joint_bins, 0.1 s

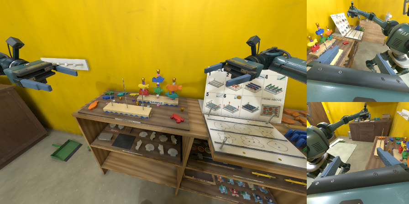R joints 111 58 -102 66 -7 93 -87, 488 -265 295, -13 96 -25, 98 16 10, 110. L joints 105 60 -93 60 -11 99 -85, 489 303 291, -11 -96 -25, -99 14 -10, 110. Torso joints 278. Base. Camera 119 -5 410, 86 -4 -52, -5 -100 0

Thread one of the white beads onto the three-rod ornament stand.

124 125 129 119 134 133 131 255 126 125 129 118 133 133 132 255 128 128 128 128
